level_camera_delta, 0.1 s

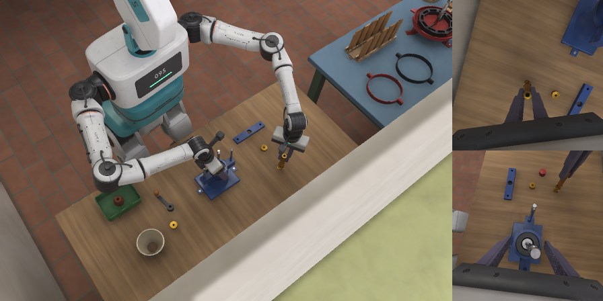R 28 1433 732, 28 94 20, 58 0 -81, 90. L 293 1455 796, 0 100 0, -92 0 38, 18. Base. Camera 1546, 4 87 49, 100 -4 0

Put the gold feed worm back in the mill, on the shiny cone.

R498480498500500500500 L494475498500499500483 B500500500
